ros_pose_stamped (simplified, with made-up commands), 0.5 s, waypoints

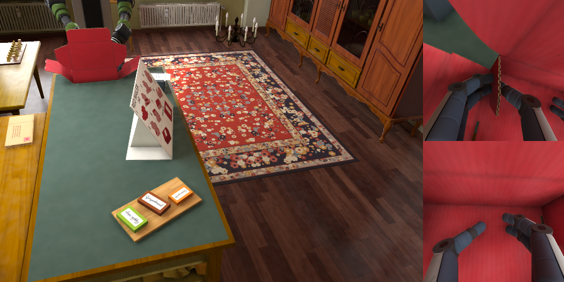R 578 -23 21, 62 -4 -78, 10 -99 14, 30, tips 0 -22 143, 12 23 146, -12 28 145. L 584 103 43, 58 -1 -82, 20 -97 15, 0, tips 0 7 144, 12 -6 145, -12 -7 147. Base. Camera 2434 101 942, -75 25 -61, 27 96 6
right_pose: {position: {x: 0.5783, y: -0.0233, z: 0.0208}, orientation: {x: 0.941, y: 0.072, z: 0.327, w: 0.048}}
right_gripper: {position: 0.0303}
right_thumb: {thumb_x: 0.0000, thumb_y: -0.0219, thumb_z: 0.1434}
right_index: {index_x: 0.0115, index_y: 0.0231, index_z: 0.1461}
right_middle: {middle_x: -0.0115, middle_y: 0.0280, middle_z: 0.1451}
left_pose: {position: {x: 0.5844, y: 0.1027, z: 0.0431}, orientation: {x: 0.946, y: 0.117, z: 0.299, w: 0.043}}
left_gripper: {position: 0.0000}
left_thumb: {thumb_x: 0.0000, thumb_y: 0.0070, thumb_z: 0.1443}
left_index: {index_x: 0.0115, index_y: -0.0063, index_z: 0.1447}
left_middle: {middle_x: -0.0115, middle_y: -0.0073, middle_z: 0.1465}
base: {forward: 0.0000, left: 0.0000, turn_left: 0.000}

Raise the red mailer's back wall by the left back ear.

right_pose: {position: {x: 0.5748, y: -0.0258, z: 0.0060}, orientation: {x: 0.944, y: 0.073, z: 0.317, w: 0.046}}
right_gripper: {position: 0.0311}
right_thumb: {thumb_x: 0.0000, thumb_y: -0.0231, thumb_z: 0.1444}
right_index: {index_x: 0.0115, index_y: 0.0240, index_z: 0.1461}
right_middle: {middle_x: -0.0115, middle_y: 0.0250, middle_z: 0.1461}
left_pose: {position: {x: 0.5805, y: 0.1029, z: 0.0335}, orientation: {x: 0.936, y: 0.115, z: 0.328, w: 0.045}}
left_gripper: {position: 0.0004}
left_thumb: {thumb_x: 0.0000, thumb_y: -0.0212, thumb_z: 0.1259}
left_index: {index_x: 0.0115, index_y: 0.0138, index_z: 0.1357}
left_middle: {middle_x: -0.0115, middle_y: 0.0187, middle_z: 0.1305}
base: {forward: 0.0000, left: -0.0001, turn_left: 0.000}
